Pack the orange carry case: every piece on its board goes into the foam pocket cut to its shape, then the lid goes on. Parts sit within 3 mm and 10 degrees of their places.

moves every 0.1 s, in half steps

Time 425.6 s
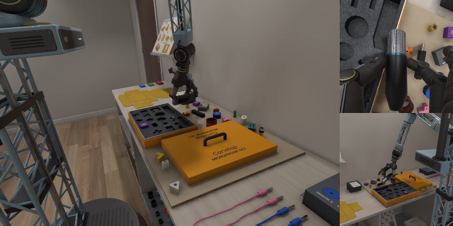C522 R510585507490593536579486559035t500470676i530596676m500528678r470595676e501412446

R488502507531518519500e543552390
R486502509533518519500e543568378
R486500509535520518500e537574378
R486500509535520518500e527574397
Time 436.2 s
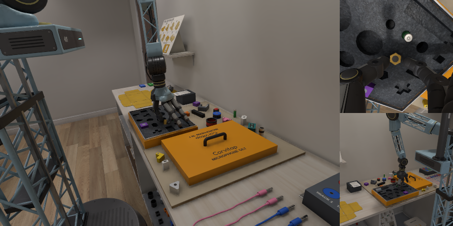C522 R486602476504600499579496438026t500475676i530618663m500524679r470618663e467422506

hold
hold
hold
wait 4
R500500504498500498500
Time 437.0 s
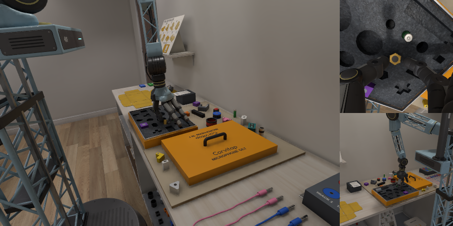C522 R486602476504600499579496438027t500474676i530618663m500524679r470618663e467422506

R498500506
R500500508498500498500
Ri500503497r500503497
R502500502i500505496r500505496
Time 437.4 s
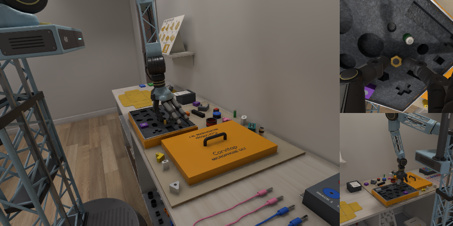C522 R486602477506600497578494438027t500474676i530618663m500524679r470618663e465422508

hold
Rt500504500i500507494m500495500r500505496
Rt500506500m500494500
Rm500494500
